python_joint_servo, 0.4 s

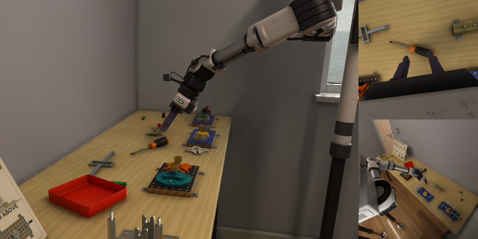R joints -99 94 117 121 130 45 -59, 637 302 79, 49 17 -86, 31 -95 -1, 48. Torso joints 622. Base. Camera 108 1233 350, 45 -87 -23, -89 -46 3
arm.servo_j([-1.722, 1.646, 2.034, 2.107, 2.266, 0.785, -1.027])
arm.gripper.move(0.048)
torso.move(0.622)
base.move(0.000, 0.000, 0.000)

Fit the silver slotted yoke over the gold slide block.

arm.servo_j([-1.644, 1.682, 2.061, 1.789, 1.991, 0.604, -0.740])
torso.move(0.620)
